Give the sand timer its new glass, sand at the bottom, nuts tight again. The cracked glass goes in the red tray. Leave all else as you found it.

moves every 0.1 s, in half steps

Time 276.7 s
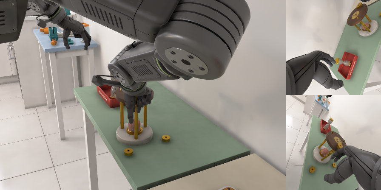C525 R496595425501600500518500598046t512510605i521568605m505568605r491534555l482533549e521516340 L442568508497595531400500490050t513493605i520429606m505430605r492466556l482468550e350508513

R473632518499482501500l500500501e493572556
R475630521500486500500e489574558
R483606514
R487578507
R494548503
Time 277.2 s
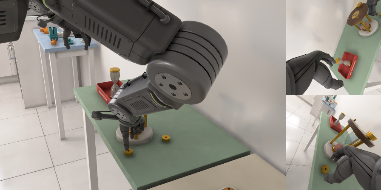C525 R492618428500600500510500600046t512510605i521568605m505569605r491534556l482533550e518530350 L442568508497595531400500490050t513493605i520429606m505430605r492466556l482468550e350508513

R497530500
hold
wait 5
R499500499
hold
hold
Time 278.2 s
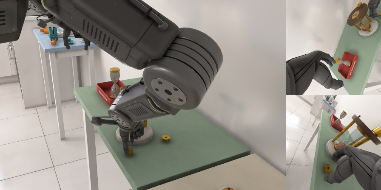C525 R492621429500600500510500599046t512510605i521568605m505569605r491534556l482533550e517532351 L442568508497595531400500490050t513493605i520429606m505430605r492466556l482468550e350508513

R501508499t500505500i499495500m500495500
R503516500
R503522500t500505500i500495500m500495500
R501522499t500504500i500495500m500496500
R499518499t500504500i500495500m500496500
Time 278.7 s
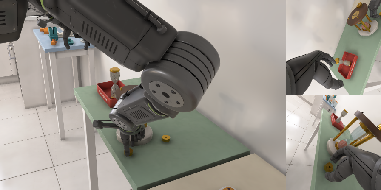C525 R493624429500600500510500599034t513515605i520562605m505562605r491534556l482533550e516534352 L442568508497595531400500490050t513493605i520429606m505430605r492466556l482468550e350508513

R499514499t500504500i500495500m500496500
R499508499t500505500i500495500m500496500
Rt500505500i500495500m500496500
Rt500505500i500495500m500496500
Rt500500499i500499500m500496500
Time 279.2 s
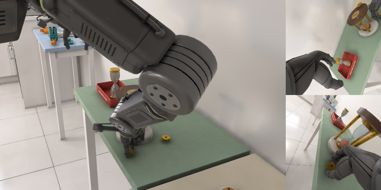C525 R493626429500600500510500599023t512520605i520555606m505556605r491534556l482533550e516535352 L442568508497595531400500490050t513493605i520429606m505430605r492466556l482468550e350508513

Rm500495500
Rt501508498i499496499m500499499
Rt501516497i499493498m500497498r500500498l500500498
R499496499l501500498
R499480499t501513497i499493498m500496498r500500497
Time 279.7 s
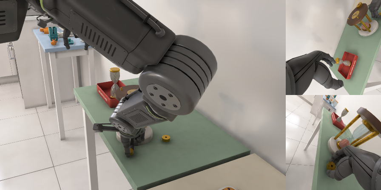C525 R493626429500600500510500599020t512522604i520555606m505555605r491534554l482533549e516535352 L442568508497595531400500490050t513493605i520429606m505430605r492466556l482468550e350508513

R499456499500498500500m500495498l501501498
R499420496500494500500i499492498r500500498
R499388493500490500500r500500498l500500498e533424480
R500366489500484500500t502513496m500494498r500500498l500500498
R502358490500478500500t502515496i498491497r500500498
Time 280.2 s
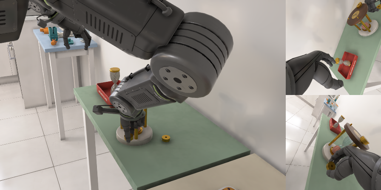C525 R493609428501600500506500600020t512522604i521555606m505555605r491534551l482533546e520524349 L442568508497595531401500490050t513493605i520429606m505430605r492466556l482468550e350508513

R502358493499468501500t503516496i498490497m500493498r500500498l500500498
R500362500499460501500r500501498l500501498
R498376513500452503500r500501498
R495396527501450501500t502517495e522416526
R492422544501448501500e525428556
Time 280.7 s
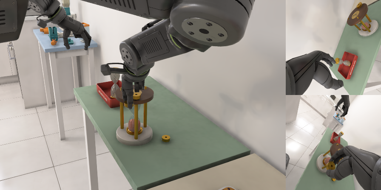C525 R493583429500600500478500598020t513522605i520554606m505555605r492534548l482534543e525505345 L442568508497595531401500490050t513493605i520429606m505430605r492466556l482468550e350508513

R489444558500450500500
R487466568500450500500
R485480572500450500500r500501499l500501499e517474599
R484492570500450500500e510492598
R483498566500450500500e505508589
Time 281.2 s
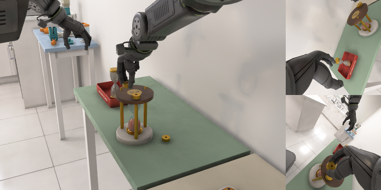C525 R491576442500600500445500584020t512522604i520554606m505555605r492535547l482535542e529496363 L442568508497595531401500490050t513493605i520429606m505430605r492466556l482468550e350508513

R482502559500450500500
R483504552500448500500
R483504543501448501500
R488506536501450501500
R489506529501450501500
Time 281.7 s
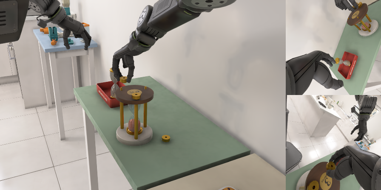C525 R488577454500600499419500558020t512522604i520554606m505555605r492535547l482535542e529501378 L442568508497595531401500490050t513493605i520429606m505430605r492466556l482468550e350508513

R492506524503450500500
R492504518503450500500
R493504515501450499500e486516552
R494504511500450500500e485512553
R496504507500450500500t503516495m499493497r500501500
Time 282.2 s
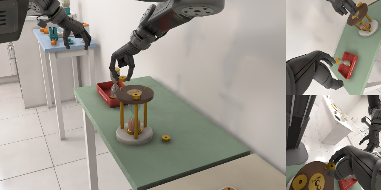C525 R487578458500600500403500526020t512522604i520554606m505555605r492535547l482535542e526506388 L442568508497595531401500490050t513493605i520429606m505430605r492466556l482468550e350508513

R496504504500456500500
R499504501500462500500
R499502499500470500500t502511497i499492497m500496498
R499500499500478500500i499492498
hold
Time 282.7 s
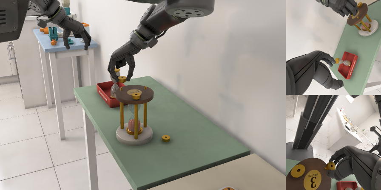C525 R486579459500600500400500500020t513522604i521554605m505555604r492536547l482535542e524508395 L442568508497595531400500490050t513493605i520429606m505430605r492466556l482468550e350508513

Rt502512497m500496499
R500500497499498499500
hold
hold
hold
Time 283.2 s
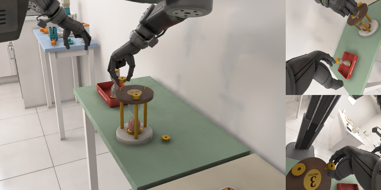C525 R487579459500600499400500497020t513522604i521554606m505555605r492536547l482535542e523508396 L442568508497595531401500490050t513493605i520429606m505430605r492466556l482468550e350508513

hold
R496512498
R493524498
R492530497
R494526497
R497520497
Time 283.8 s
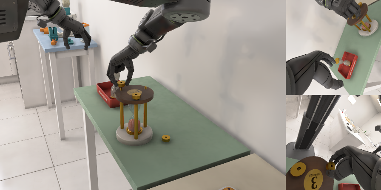C525 R486583459500600499400500497020t513522604i521554606m505555605r492536547l482535542e523511396 L442568508497595531401500490050t513493605i520429606m505430605r492466556l482468550e350508513

R499516499503500500500
R500510497
hold
R500502497
Rt501513497i498491497
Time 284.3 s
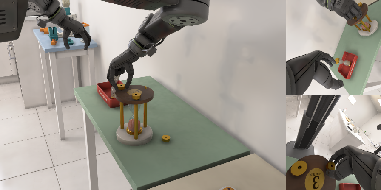C525 R486585459500600500400500497020t513522604i521554606m505554605r492536547l482535542e522512396 L442568508497595531401500490050t513493605i520429606m505430605r492466556l482468550e350508513

Rt501514496m500495498
Rt501516496i498490497
R499500499500518500500t501517495e504492496
R499500499500554500500
R497498497500588500500i498489496
R496498496500612500500e526468437
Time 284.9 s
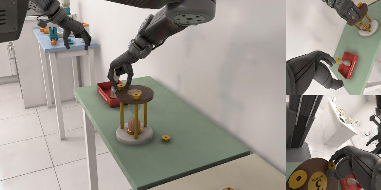C525 R486585459501600500404501528019t512522604i520554605m505554604r492536547l482535542e524510392 L442568508497595531400500490050t513493605i520429606m505430605r492466556l482468550e350508513

R497498497500616500500
R499500499501608501500
R499500499501596501500e509462483
R500500497503586503500
R500500497503582503500t504516496m500494498
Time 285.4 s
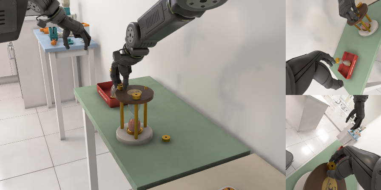C525 R485585459501600499446501584019t511522604i520553605m505555604r492536547l482535542e528502385 L442568508497595531401500490050t513493605i520429606m505430605r492466556l482468550e350508513

R501498499501584501500
R501498499501592499500
R501498499501604499500
R500500497503614497500t506517495i498490497
R500500497503618500500e470578515
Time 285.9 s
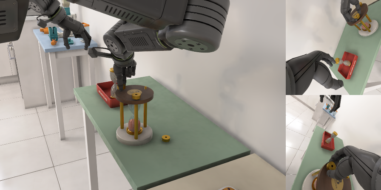C525 R485585459500600499511501599019t511523604i520554605m505555605r492536547l482535542e525519376 L442568508497595531401500490050t513493605i520429606m505430605r492466556l482468550e350508513

R500500497503602500500
R500500497501568499500
hold
R497500497
hold
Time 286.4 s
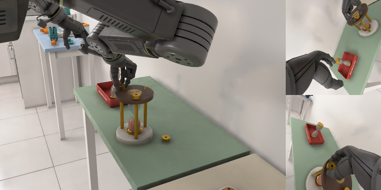C525 R486585459500600500547500588019t512523604i520554605m505555605r492536547l482535542e522527380 L442568508497595531400500490050t513493605i520429606m505430605r492466556l482468550e350508513

hold
R500500497500500500500t504513496i498491497m500495498
R502498496500492500500t501505499i499497499m500498499
R502498496499466499500t500499500i500501500m500501500e514472486
R503496497499432499500t500499500i500501500m500501500
R503498497499402499500t500498500i500501500m500502500
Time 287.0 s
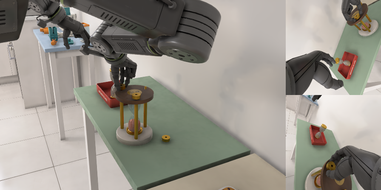C525 R486585459500600500533500595023t512521604i520556605m504556605r492536547l482535542e523523378 L442568508497595531401500490050t513493605i520429606m505430605r492466556l482468550e350508513

R503498497499386501500t500498500i500502500m500502500
R503500497500386503500t500496500i500505500m500505500r500500501l500500501e525404518
R501498499500396503500t500495500i500507500m500505500r500498503l500499503
R503496500501410501500t500497500i500505500m501504500r500499503l501497503
R504496502503420500500i500502500r500499505l500499503e500420561
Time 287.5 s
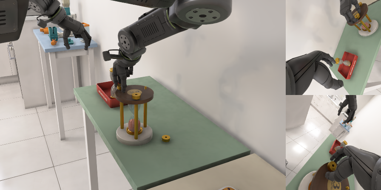C525 R485586458500600499458501591034t512516604i520563606m505562605r492535550l482534545e528505382 L442568508497595531401500490050t513493605i520429606m505430605r492466556l482468550e350508513

R503494503501422499500r500499504l501498503e496478534
R500496500501416499500r500499504
R497496497501400501500r500500502l501499502
R496496496500384503500r500500502
R496496498500374506500t501500500e473546564
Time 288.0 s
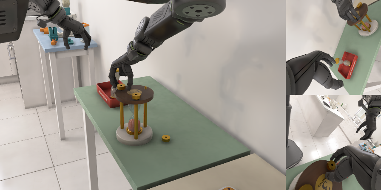C525 R486585459502600499412502548035t512516604i520563606m505563605r492534555l483532548e526507387 L442568508497595531400500490050t513493605i520429606m505430605r492466556l482468550e350508513

R497498500500372503500l500500501
R497500500500378503500e462510594
R497500500500390500500e461496592
R499498499500424500500l500501501
hold
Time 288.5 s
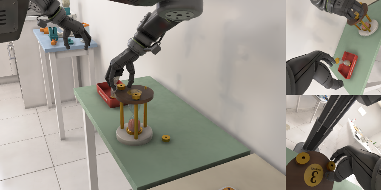C525 R486585459500600500405500469035t513515604i520563606m505563605r492534556l482532550e520510404 L442568508497595531401500490050t513493605i520429606m505430605r492466556l482468550e350508513

hold
hold
hold
hold
hold
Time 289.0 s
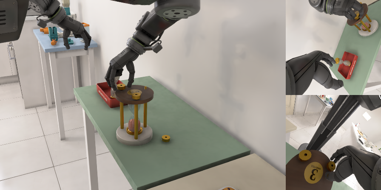C525 R486585459500600500407500463035t513515604i520563606m505563605r492534556l482533550e519510405 L442568508497595531400500490050t513493605i520429606m505430605r492466556l482468550e350508513

Rt500503500i500496500m500498500
R497500497t500508500i500491500m500492500
R497500497500502500500t500502500i499498500m500499500
Rt500507499i499497499m500497499r500500499l500500499
R499498496500504500500t501513497i499493498m500494498r500500497l500500498
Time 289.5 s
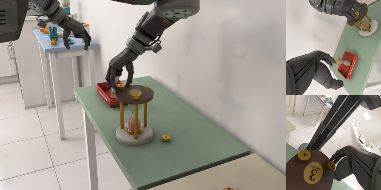C525 R486585459500600500407500464025t513521604i520558605m505559605r492534556l482533550e519510405 L442568508497595531400500490050t513493605i520429606m505430605r492466556l482468550e350508513

Rt501517495i499491498m500492498
R499498496500504500500r500500497l501500498
R499498496500508500500i499492498l501500498
R499498496500534500500t502515496m499494498r500500498e512494478
R499498496500566500500r500500498l500500498
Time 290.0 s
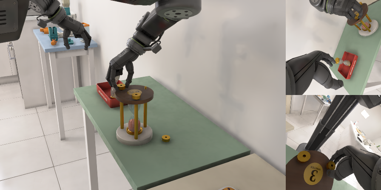C525 R486585459500600500405500470020t512523604i520556605m505556604r492534551l483533547e520510404 L442568508497595531400500490050t513493605i520429606m505430605r492466556l482468550e350508513

R499498496501598499500r500500498e533486430
R499496496501616499500
R499496496503624500500t503515495r500500498l500501498e532468426
R499496496501622501500
R499498496503608503500
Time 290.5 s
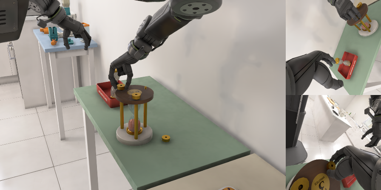C525 R486585459501600499411502545020t512523604i520556605m505556604r492534549l482534544e526504390 L442568508497595531400500490050t513493605i520429606m505430605r492466556l482468550e350508513

R500498497501592501500t503515496r499501499l500501499e507434496
R500498497501576501500e503454500 Le500504500
R500498497501564501500
R500498497501558501500
R501498499501558501500r500501499
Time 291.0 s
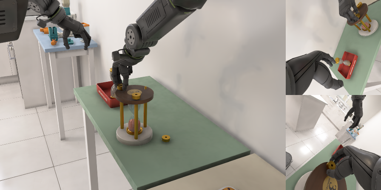C525 R486585459500600499448501586020t512523604i520556605m505556604r491535548l482535543e527498386 L442568508497595531400500490050t513493605i520429606m505430605r492466556l482468550e350508513

R501498499503566500500
R501496499501574499500
R501498499501590499500
R500498500501604499500
R499498499501610499500e474576511
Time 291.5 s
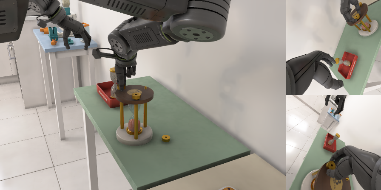C525 R486586459500600499500501600020t513524604i520557605m505556604r491535547l482535543e526516376 L442568508497595531401500490050t513493605i520429606m505430605r492466556l482468550e350508513

R499498499503604500500e475558532
R499498499504574499500
hold
R499498499500516497500
R500498500499504499500
